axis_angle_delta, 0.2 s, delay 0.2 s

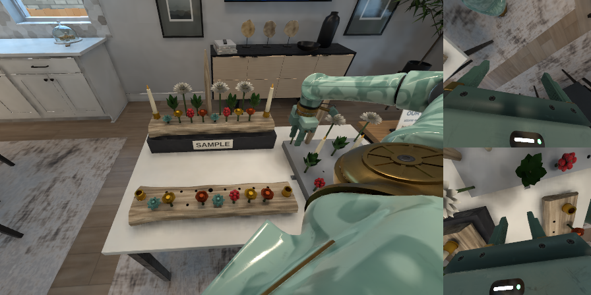R 278 -614 159, -1 0 -100, -77 64 0, 42. L 326 424 309, 0 0 -100, 0 100 0, 110. Base. Head -43 44. Camera 107 -56 605, 52 -49 -70, -68 -73 0

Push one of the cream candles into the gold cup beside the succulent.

right position: -3.6 -7.6 0.5
left position: 0.0 0.0 0.0
base: 0.0 0.0 0.0
head: 0.1 0.0
